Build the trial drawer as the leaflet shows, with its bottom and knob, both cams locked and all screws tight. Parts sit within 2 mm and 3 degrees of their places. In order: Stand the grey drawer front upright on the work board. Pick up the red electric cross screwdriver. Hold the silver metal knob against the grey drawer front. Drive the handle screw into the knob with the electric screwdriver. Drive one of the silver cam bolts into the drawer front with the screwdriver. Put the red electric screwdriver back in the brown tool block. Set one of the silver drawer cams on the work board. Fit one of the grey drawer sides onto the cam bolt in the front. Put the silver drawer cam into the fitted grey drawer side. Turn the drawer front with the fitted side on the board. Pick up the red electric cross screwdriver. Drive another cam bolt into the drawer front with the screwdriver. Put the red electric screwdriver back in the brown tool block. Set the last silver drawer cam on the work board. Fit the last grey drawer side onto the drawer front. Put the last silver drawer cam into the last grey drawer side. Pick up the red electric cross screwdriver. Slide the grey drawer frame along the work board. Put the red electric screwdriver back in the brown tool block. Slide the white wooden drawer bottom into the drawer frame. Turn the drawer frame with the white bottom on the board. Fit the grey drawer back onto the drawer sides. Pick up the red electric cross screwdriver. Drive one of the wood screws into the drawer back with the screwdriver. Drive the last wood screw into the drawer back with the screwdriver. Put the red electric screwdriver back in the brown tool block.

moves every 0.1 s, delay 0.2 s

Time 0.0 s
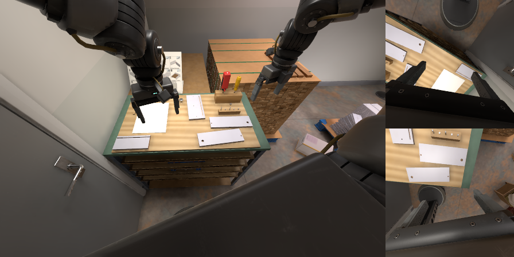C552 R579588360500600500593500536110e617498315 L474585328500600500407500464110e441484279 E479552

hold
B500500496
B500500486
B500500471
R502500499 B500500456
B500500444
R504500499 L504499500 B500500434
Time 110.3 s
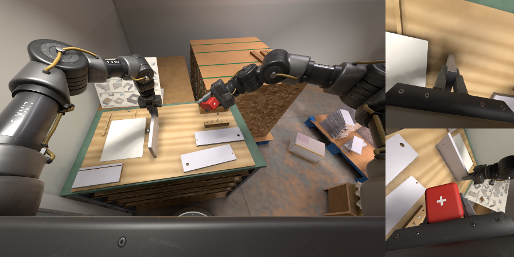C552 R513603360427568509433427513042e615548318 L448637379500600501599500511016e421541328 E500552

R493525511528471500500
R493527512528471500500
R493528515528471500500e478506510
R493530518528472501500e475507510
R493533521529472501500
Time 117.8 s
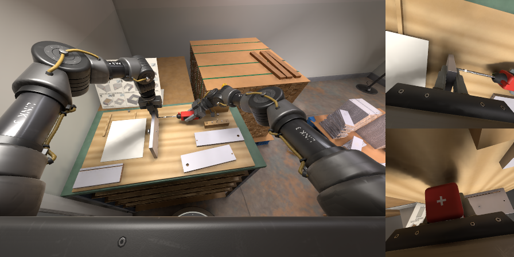C552 R492647384424565493510500401042e564573328 L448638379500600501599500512016e422543329 E500552

R487499496 L514500500500502494500
R486499496
hold
R486499496
R486499496 L515500500
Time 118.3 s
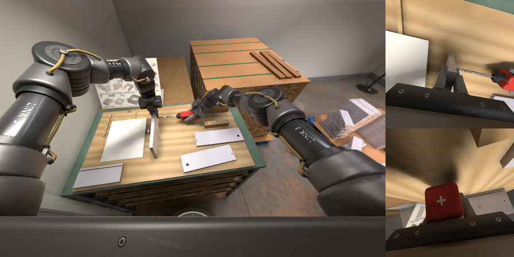C552 R491647384425565493510501401042e564573328 L448638379500600501599500512016e421543329 E500552

R486499496
R486499496
R485499496
L515500500
hold
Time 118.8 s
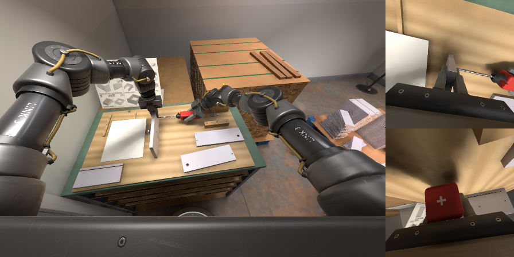C552 R491647384425565493510501401042e563573328 L448638379500600501599500512016e422543329 E500552

hold
hold
hold
R490499496499500501500 L511500499500502495500
R493499498 L507500499500502497500
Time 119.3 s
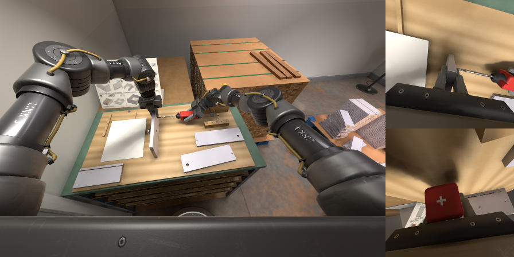C552 R491647384425565493510501401042e564573328 L448638379500600500599500512016e422543329 E500552

R496498499499500500500 L504500498500502498500
R499498500500500500500 L500500498500501499500
R502498501
R506499501
R510499502
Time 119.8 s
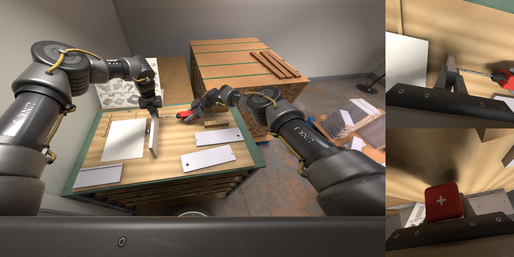C552 R491646384425566493511502401042e564572328 L448638379500600501599500511016e421542329 E500552

R512499502
R509498500
hold
hold
hold
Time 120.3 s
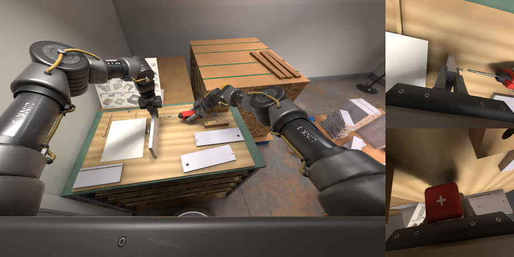C552 R494646385424565493510501401042e567572328 L448638379500600501599500511016e421542329 E500552

R508489502497505500500 L499500499499500500510
R516479505492511499500 L500500499499500500506
R519470508486520499500
R514468508480527498500 L501499499499500500518
R509467509476532498500
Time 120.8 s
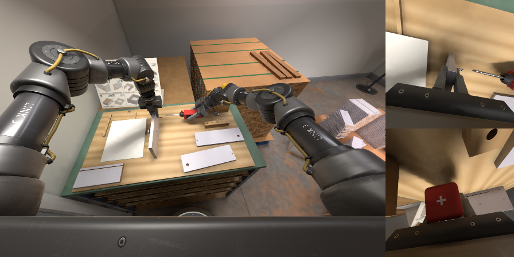C552 R498642386425566496501495400042e574566329 L448638379500600501599499511022e421542329 E500552

R507467509475533498500 L499497500
R507469508476533498500 L499489500
R508470509476534499500 L499479500
R509471509476534500500 L500468499
R510473509477534501500 L499463500501500500492
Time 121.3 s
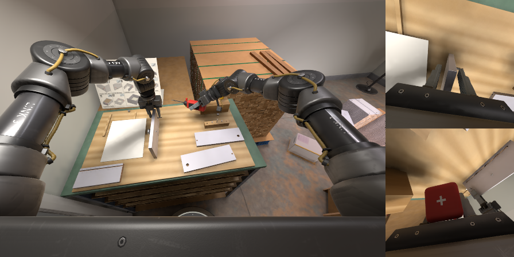C552 R503627390428569509452461422042e584557329 L448636379500600500599500511040e421540328 E500552

R508475509478534502500 L490463505503502500500
R508477509478535503500 L477469511505504500500
R508478509478536504500 L463482518507506500500
R508478509479536504500 L454495524509507500500
R508479509480536505500 L450507526510508499500
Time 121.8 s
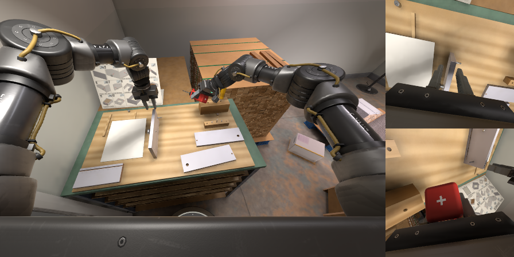C552 R507616395435573522424439478042e587553328 L443621382500600504600499508032e415531325 E500552

R509480510481536506500 L450514526510508499500e469517493
R510482509481537507500 L451519525510508500500e471525494
R509482509482537508500 L452522525510508500500e474527494
R509483509483537508500 L453524524510508500500
R509483509484537509500 L455526524510508500500
